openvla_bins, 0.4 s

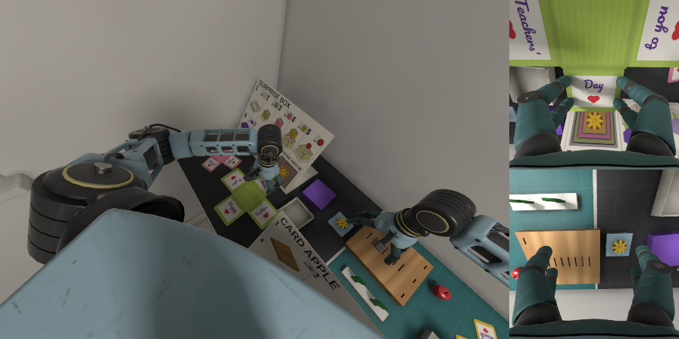R 348 198 502, 0 54 84, -55 -70 45, 112, tips 19 -66 131, 19 66 131, -19 66 131, -19 -66 131. L 39 45 635, 0 54 84, -63 -65 42, 61, tips 19 38 131, 19 -39 131, -19 -39 131, -19 38 131. Base. Camera 664, 0 -54 -84

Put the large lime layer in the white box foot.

128 128 128 128 128 128 255 128 128 128 128 128 128 128 128 128 128 128 128 197 148 102 129 133 135 105 128 128 128 128 128 128 128 128 128 128 128 128 128 128 128
